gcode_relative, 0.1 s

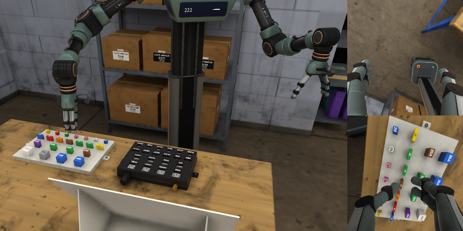R 374 -614 92, 7 -3 -100, 98 -19 7, 23, tips 0 -21 146, 12 19 147, -12 19 147. L 511 352 204, 0 0 -100, 0 -100 0, 126, tips 0 75 145, 12 -74 147, -12 -74 147. Base. Camera 1396 -466 678, -85 22 -48, 24 97 1

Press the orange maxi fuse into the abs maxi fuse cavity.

T1 G91 G1 X-8.3 Y-15.9 Z-7.3 A0.0 B-0.2 C-2.5 S23.0
